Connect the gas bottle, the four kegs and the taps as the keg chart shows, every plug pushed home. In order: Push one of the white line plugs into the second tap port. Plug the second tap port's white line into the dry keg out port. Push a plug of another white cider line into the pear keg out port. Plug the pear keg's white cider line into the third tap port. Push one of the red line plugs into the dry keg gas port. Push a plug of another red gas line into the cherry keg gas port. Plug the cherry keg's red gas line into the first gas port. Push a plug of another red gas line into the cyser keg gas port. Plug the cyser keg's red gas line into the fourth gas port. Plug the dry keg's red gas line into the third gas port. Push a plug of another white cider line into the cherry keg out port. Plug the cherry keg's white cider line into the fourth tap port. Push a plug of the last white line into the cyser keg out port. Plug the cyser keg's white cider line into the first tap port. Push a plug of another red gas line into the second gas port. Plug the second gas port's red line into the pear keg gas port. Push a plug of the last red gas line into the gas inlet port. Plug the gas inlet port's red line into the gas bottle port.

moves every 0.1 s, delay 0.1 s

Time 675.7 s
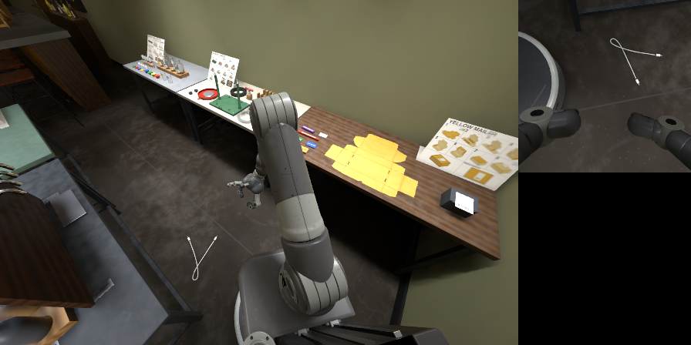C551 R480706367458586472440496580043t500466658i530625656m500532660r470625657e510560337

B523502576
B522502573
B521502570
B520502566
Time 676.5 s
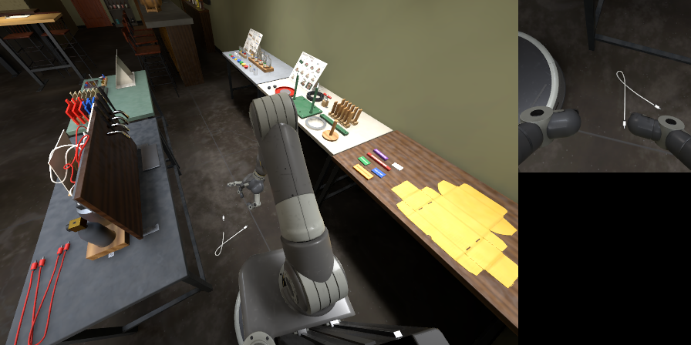C551 R480706367458587472440497580043t500466658i530625656m500532660r470625657e509560337

B513502543
R501500500 B511502537
B510501532
B508501527
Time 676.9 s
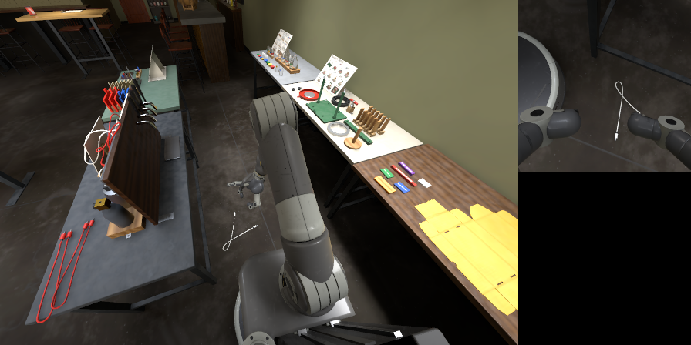C551 R480706367458587472440496580043t500466658i530625656m500532660r470625657e508560338

B506501521
B504501516
R501499500 B502501510
hold
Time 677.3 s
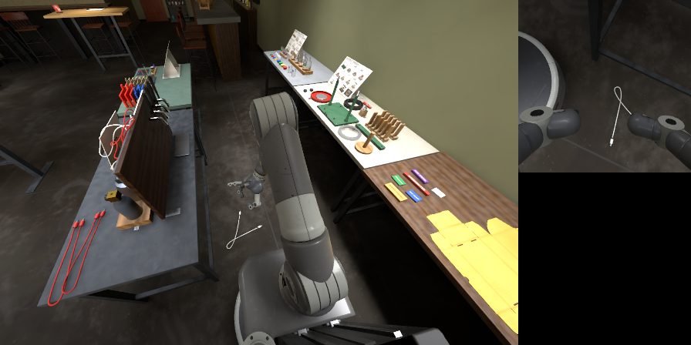C551 R480706367458587472440496580043t500466658i530625656m500532660r470625657e507560338

R501500500
hold
hold
hold
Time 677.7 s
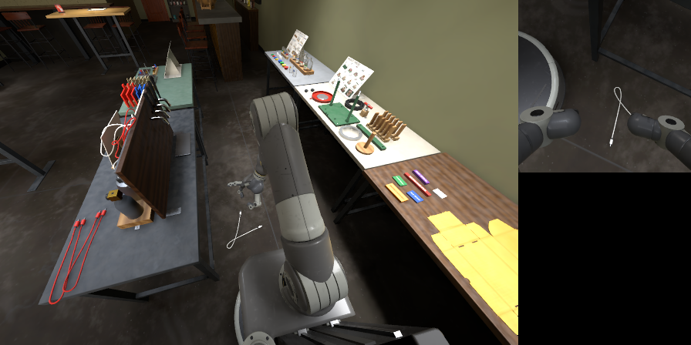C551 R480706367458587472440496580043t500466658i530625656m500532660r470625657e507560338

hold
B500500500
R500501500
R500505500e500505500
R500509500e500510500
